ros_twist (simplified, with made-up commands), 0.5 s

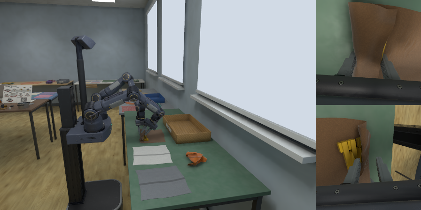R 454 -119 58, -59 8 -80, -80 -1 60, 31. L 453 -14 16, 6 -15 -99, 100 2 5, 48. Base. Camera 312 -1622 688, 17 95 -25, 99 -17 0

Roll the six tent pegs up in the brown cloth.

right_twist: {linear: {x: 0.002, y: 0.004, z: 0.010}, angular: {x: 0.09, y: -0.51, z: -0.04}}
right_gripper: {position: 0.061}
left_twist: {linear: {x: 0.000, y: 0.000, z: 0.000}, angular: {x: 0.00, y: 0.00, z: 0.00}}
left_gripper: {position: 0.043}
cmd_vel: {linear: {x: 0.000, y: 0.000}, angular: {z: 0.000}}
